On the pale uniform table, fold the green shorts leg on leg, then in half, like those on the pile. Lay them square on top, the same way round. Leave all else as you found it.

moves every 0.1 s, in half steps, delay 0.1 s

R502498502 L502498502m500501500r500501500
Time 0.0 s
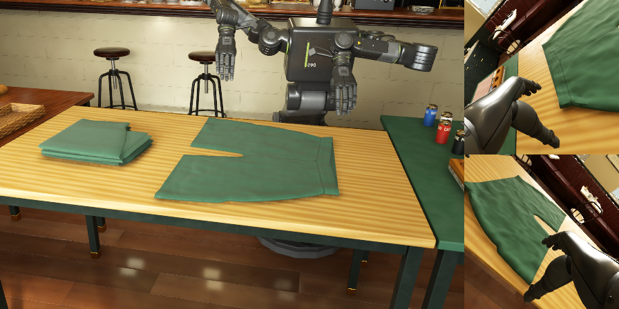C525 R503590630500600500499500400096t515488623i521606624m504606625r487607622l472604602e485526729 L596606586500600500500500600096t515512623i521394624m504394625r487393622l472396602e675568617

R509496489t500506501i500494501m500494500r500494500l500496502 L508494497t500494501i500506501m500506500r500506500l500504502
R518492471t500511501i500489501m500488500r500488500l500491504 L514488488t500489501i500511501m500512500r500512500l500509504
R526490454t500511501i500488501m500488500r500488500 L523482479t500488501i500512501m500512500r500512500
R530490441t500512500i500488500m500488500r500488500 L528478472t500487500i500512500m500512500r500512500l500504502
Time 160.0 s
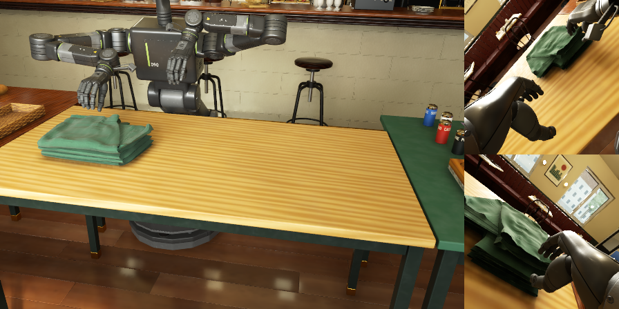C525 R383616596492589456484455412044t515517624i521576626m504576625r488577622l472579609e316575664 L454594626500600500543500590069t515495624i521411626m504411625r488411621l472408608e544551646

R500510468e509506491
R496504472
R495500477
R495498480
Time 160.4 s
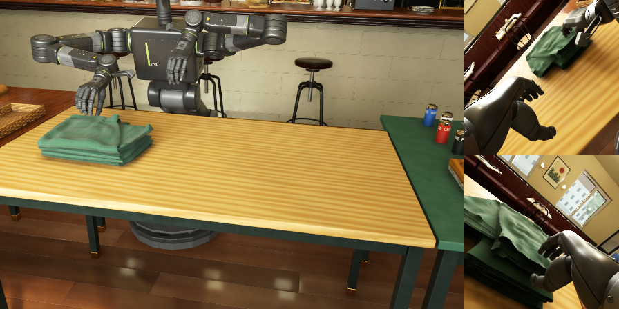C525 R382618589491589454484454413044t515517624i521576626m504576625r488577622l472579609e317576663 L454594626500600500543500590069t515495624i521411626m504411625r488411621l472408608e544551646

R497498490498500500500
hold
hold
R497500494
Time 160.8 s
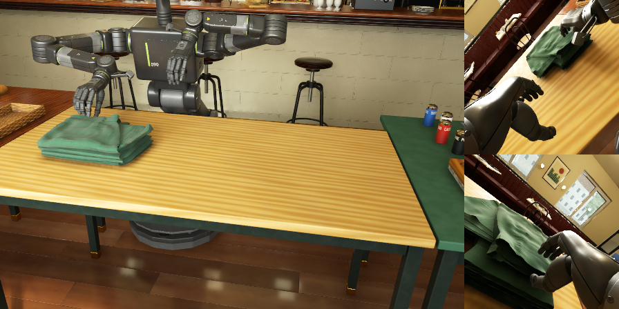C525 R382618588491588454484453413044t515517624i521576626m504576625r488577622l472579609e317576663 L454594626500600500543500590069t515495624i521411626m504411625r488411621l472408608e544551646

R496502486500500498500
R495500480
R495498478
R495498480
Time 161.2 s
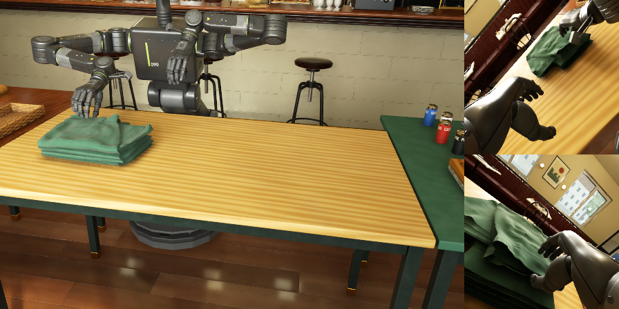C525 R381618584492588454484453413044t515517624i521576626m504576625r488577622l472579609e318577662 L454594626500600500543500590069t515495624i521411626m504411625r488411621l472408608e544551646

R496498482
hold
R500498498t499500500
hold
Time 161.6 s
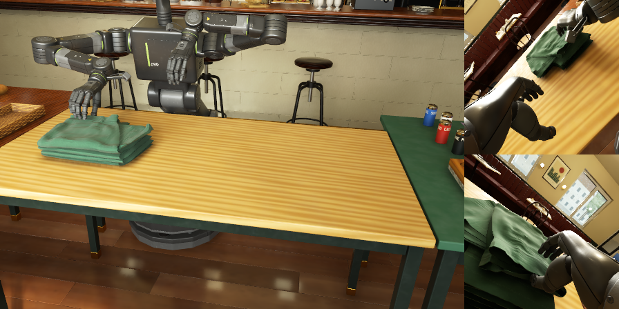C525 R381618581492588454484453413044t515517624i521576626m504576625r488577622l472579609e318577662 L454594626500600500543500590069t515495624i521411626m504411625r488411621l472408608e544551646

R498498500
Rt500503500i500496499m500497500r500497500l500497500
R499498504t500505500i500494500m500495500r500495500l500495500e500492500
R501498506r500495500l500495500
R501500508t500504500i500496500m500495500r500495500l500495500
R501502508t500504500i500494500m500495500r500495500l500495500
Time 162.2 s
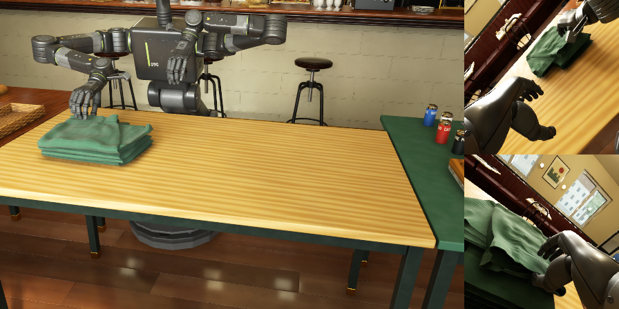C525 R381618582492588454484453413035t515521624i521570626m504571625r488572622l472573609e318576662 L454594626500600500543500590069t515495624i521411626m504411625r488411621l472408608e544550646

R501502508t500504500i500494500m500495500r500495500l500495500
R501500506t500504500i500495500m500495500r500495500l500495500
R501500506t500504500i500494500m500495500r500495500l500495500
R501502508t500504500i500494500m500495500r500495500l500495500
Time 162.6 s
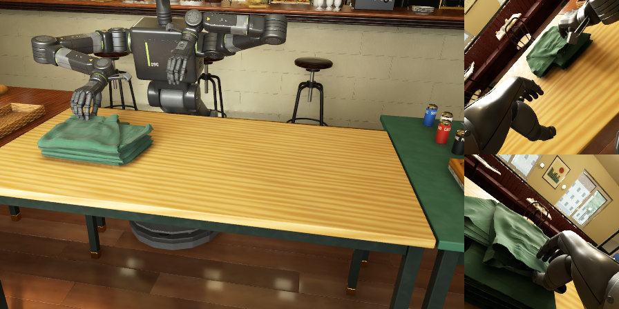C525 R381619583492588454484453413024t515525624i521564626m504564625r488565622l472566609e318577662 L454594626500600500543500590069t515495624i521411626m504411625r488411621l472408608e544550646

R501502508t500505500i500494500m500495500r500495500l500495500
R499500508t500505500i500494500m500495500r500495500l500495500
R499500508t500505500i500494500m500495500r500495500l500495500
R501502508t500505500i500493500m500495500r500495500l501495500
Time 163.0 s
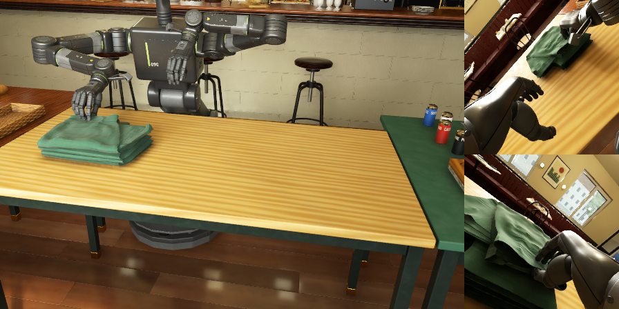C525 R381620584492588454483453413012t515530625i521556626m504558625r488559622l472560609e318577662 L454594626500600500543500590069t515495624i521411626m504411625r488411621l472408608e544550646

R501502506t500505500i500493499m500495500r500495500l501495500
R501500506t500506500i500492498m500495500r500495500l500495500
R501500508t500506500m500494500r500495500l500495500
R501502508t500507500m500494500r500495500l500495500
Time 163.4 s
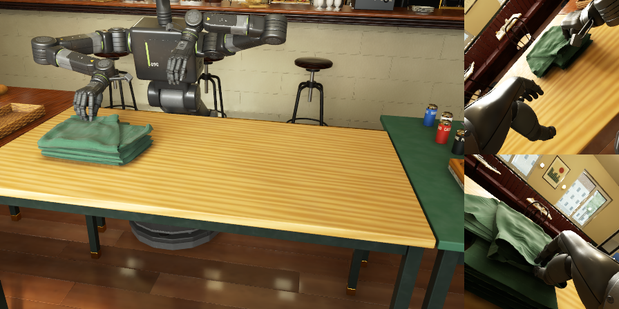C525 R381620585492588454483453413002t515535625i521551626m504552626r488553622l472554609e318578662 L454594626500600500543500590069t515495624i521411626m504411625r488411621l472408608e544550646

Rt500508499m500494499r500495500l500495500
Rt500506499i500497499m500498499r500496500
Rt501517494i499490496m501495497
Rt502527489i498484494m501492496
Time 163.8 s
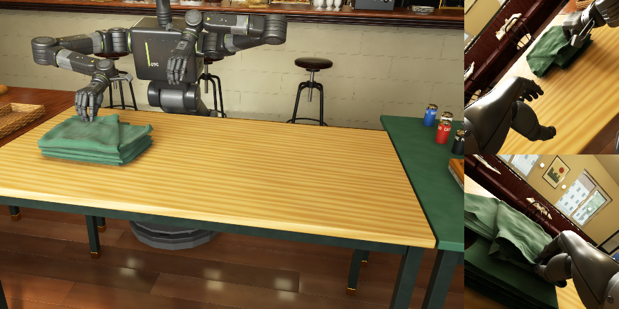C525 R381621586492588454483453413000t516538625i523552626m504550626r488547622l472549609e318578663 L454594626500600500543500590069t515495624i521411626m504411625r488411621l472408608e544550646

Rt503534484i497480491m501489494
hold
Rm501490495
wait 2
R503498506
R505496507
R508496511
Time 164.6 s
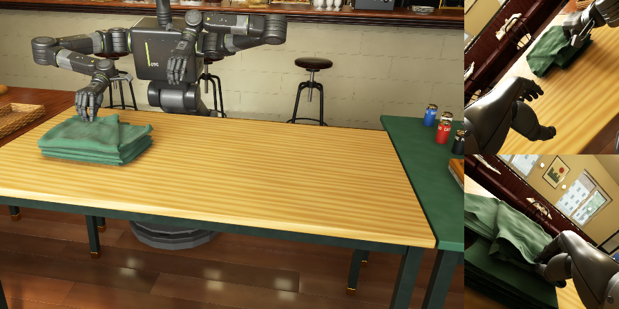C525 R382621586492588454484453413000t515539625i522552626m504549626r488547622l472549609e318578662 L454594626500600500543500590069t515495624i521411626m504411625r488411621l472408608e544550646

R508496513
R508498513
R508498513
R510498515
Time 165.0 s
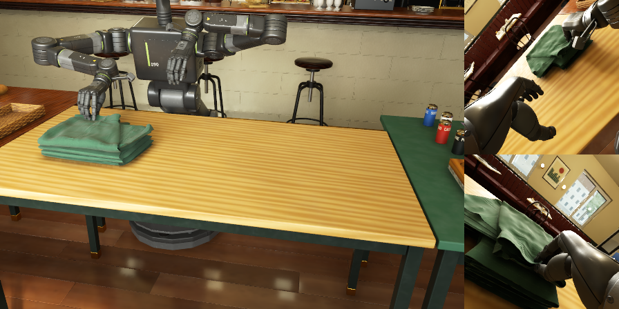C525 R383620588492588454484453413000t515539625i522552626m504549626r488547622l472549609e318578662 L454594626500600500543500590069t515495624i521411626m504411625r488411621l472408608e544550646

R510498515
R508498513
R508500511
R508500511
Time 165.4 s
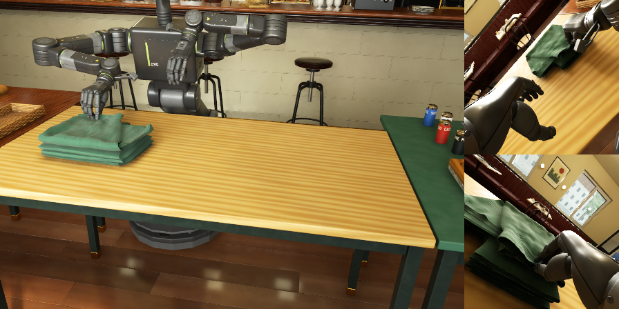C525 R385620590492588454483453413000t515539625i522552626m504549626r488547622l472549609e319579661 L454594626500600500543500590069t515495624i521411626m504411625r488411621l472408608e544550646

R507500509
hold
R501498504
hold
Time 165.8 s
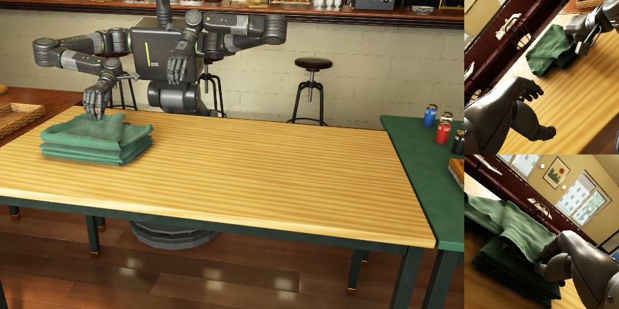C525 R386621592492588454484453413000t515539625i522552626m504549626r488547622l472549609e320579661 L454594626500600500543500590069t515495624i521411626m504411625r488411621l472408608e544550646

hold
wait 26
R500496500t504531485m501491495e502492498
R500496498t502520491i498490496m500499498r499507501l498506501
R500496498t500498498i499509501m500510500r499518501l498517501
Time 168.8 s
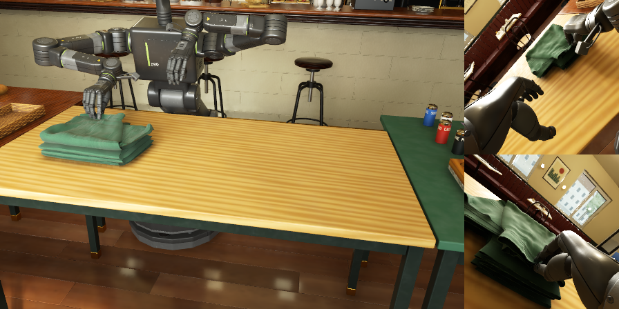C525 R386621591492588454484453413000t515539625i522552626m504549626r487548622l472550610e320578661 L454594626500600500543500590069t515495624i521411626m504411625r488411621l472408608e544551646

R500496498t500481500i499519500m500521501r500525500l500524500
R500496500t501477501i500519500m501523500r500520500
R499496504t500482501i500514499m501515499r501510499
R499494510t500493500i500507499m500507499r501504499l501506499
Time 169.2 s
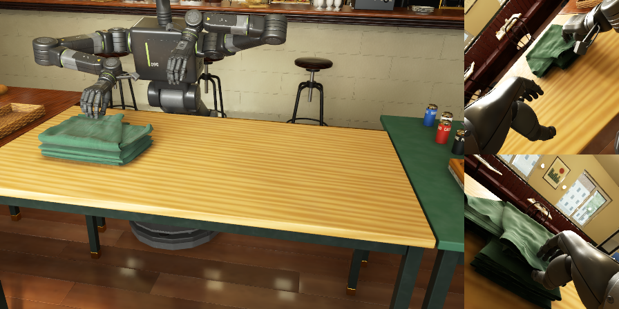C525 R386620591492588454484453413036t515521625i521572626m504572625r487573622l472573610e320578661 L454594626500600500543500590069t515495624i521411626m504411625r488411621l472408608e544551646

R502494514
R502494518
R503494520
R501488520504500499500t500501500
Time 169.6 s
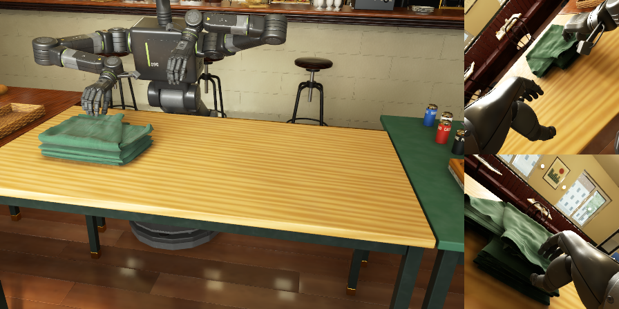C525 R387619594492588454484453413041t515518625i521575626m504574625r488575621l472577609e319578661 L454594626500600500543500590069t515495624i521411626m504411625r488411621l472408608e544551646

R499480518508500499500t500501500
R494468515514500498500
R489460510518500498500e493462509
R484452502520500497500
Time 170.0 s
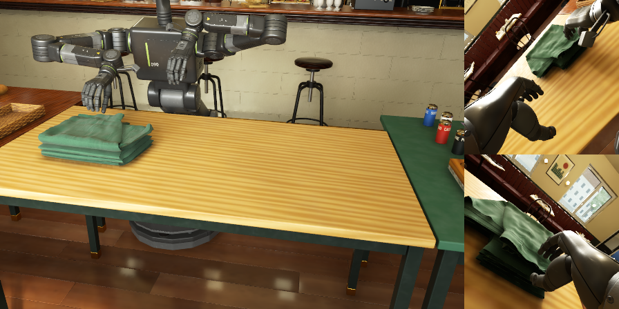C525 R386614597493592462483461409040t515519625i521575626m504575625r488575621l472577609e318573663 L454594626500600500543500590069t515495624i521411626m504411625r488411621l472408608e544551646

R482450499520500497500
R488466500514500496500
hold
hold
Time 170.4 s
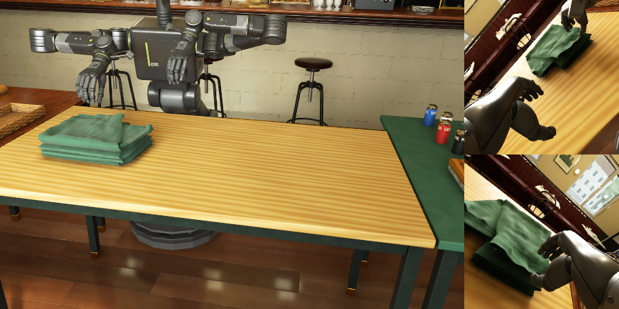C525 R383608597495596471482471406040t515519625i521575626m504575625r488575621l472577609e316568665 L454594626500600500543500590069t515495624i521411626m504411625r488411621l472408608e544551646

hold
hold
R499492510502500500500t500497500i500502500m500502500r500503500l500502500
R498486516504500499500t500492500i500508500m500508500r500508500l501505500
R495478521504500499500t500487500i500513500m500513500r500513500l500513500
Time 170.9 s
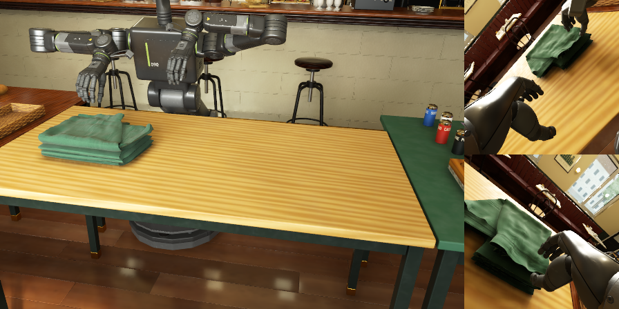C525 R383606599495596473482472406046t515516625i521577626m504577625r488578621l472579609e316567665 L454594626500600500543500590069t515495624i521411626m504411625r488411621l472408608e544551646

R495478525506500499500t500484500i500516500m500516500r500516500l500515498
R494476527506500499500t500482500i500514500m500517500r500517500l500515496
R492476529508500499500t500482499i500514500m500517500r500516500l501510496
R492476531508498499500t500487498i500511499m500513500r500510500e490478517
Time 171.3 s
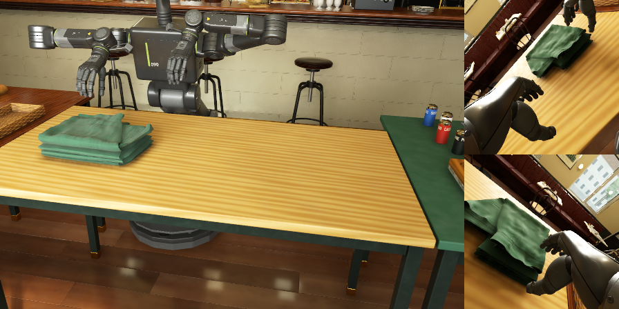C525 R382602604496597477482477404088t515494625i521598626m504599626r488599622l473597606e314565668 L454594626500600500543500590069t515495624i521411626m504411625r488411621l472408608e544551646

R493476533508498499500i500507499r500507500l499507496
R491478536508500499500i500504499r500504500l499505497
R491480538510500499500
R491480540510498499500
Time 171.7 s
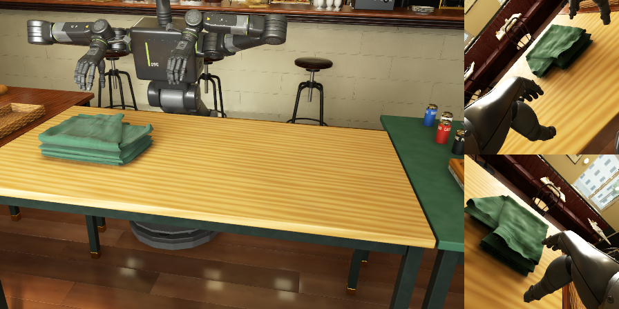C525 R380598612497599483482483403096t515488623i521605625m504606625r488607622l472604602e312561672 L454594626500600500543500590069t515495624i521411626m504411625r488411621l472408608e544551646

R491482540510498499500
R490484542510498499500
R489484540508498499500
R489484540508496499500
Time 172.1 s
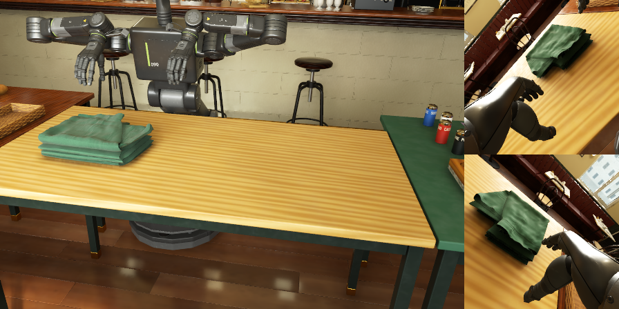C525 R378595620498599489484489402096t515488623i521604625m504606625r488607622l472604602e309560676 L454594626500600500543500590069t515495624i521411626m504411625r488411621l472408608e544551646

R489488540508496499500
R489490540508498499500
R491490536508498501500
R493490533508498499500
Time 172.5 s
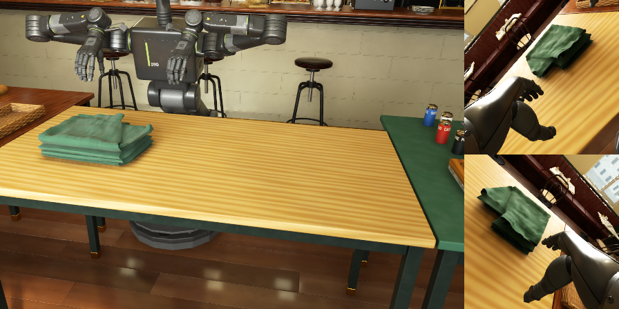C525 R376593628499600495486495401096t515488623i521604625m504606625r488607622l472604602e306559681 L454594626500600500543500590069t515495624i521411626m504411625r488411621l472408608e544551646

R492492531506498499500
R492496527506498499500
R493496523
R498498514504500499500
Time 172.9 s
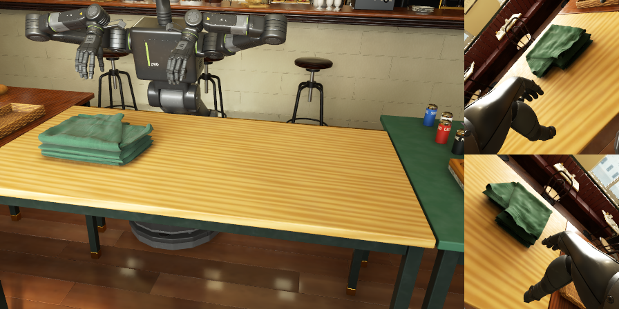C525 R375592634500600499487499401096t515488623i521604625m504606625r488607622l472604602e304559685 L454594626500600500543500590069t515495624i521411626m504411625r488411621l472408608e544551646

R501498506e499492504
hold
hold
hold
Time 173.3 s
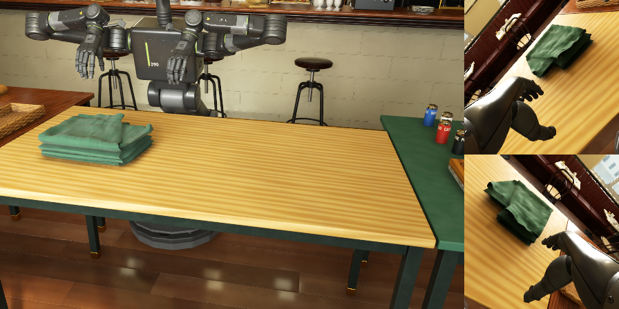C525 R375592635500600500487500401096t515488623i521604625m504606625r488607622l472604602e304558686 L454594626500600500543500590069t515495624i521411626m504411625r488411621l472408608e544551646

hold
hold
hold
hold
